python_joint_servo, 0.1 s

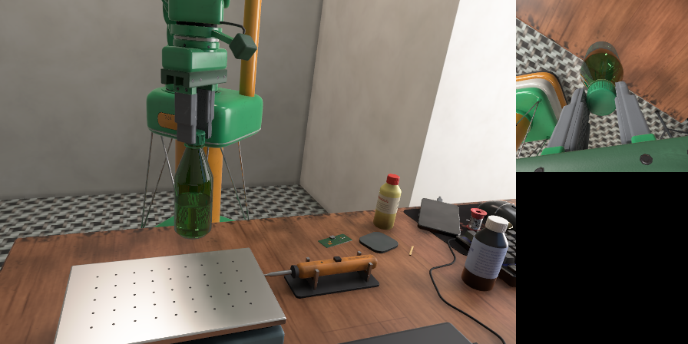R joints -22 15 -12 16 19 23 123, 609 422 174, 1 1 -100, 100 0 1, 30. Camera 1068 755 330, -84 -41 -36, -46 88 8
arm.servo_j([-0.383, 0.259, -0.216, 0.281, 0.327, 0.401, 2.149])
arm.gripper.move(0.030)

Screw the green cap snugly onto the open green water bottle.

arm.gripper.move(0.056)
